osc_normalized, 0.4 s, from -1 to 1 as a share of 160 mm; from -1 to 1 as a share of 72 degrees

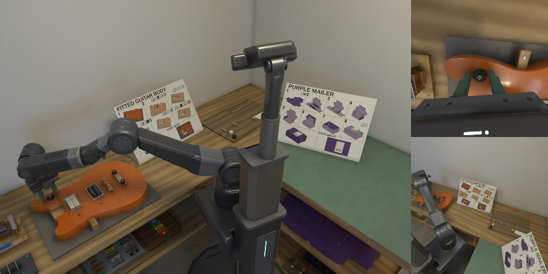R 336 703 927, 7 4 -100, 43 -90 0, 38. Base. Camera -783 451 1869, 75 -31 -59, -40 -91 -4

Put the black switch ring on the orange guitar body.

[-0.003, 0.003, 0.093, 0.000, 0.000, 0.000, 0.30, 0.000, 0.000, 0.000]
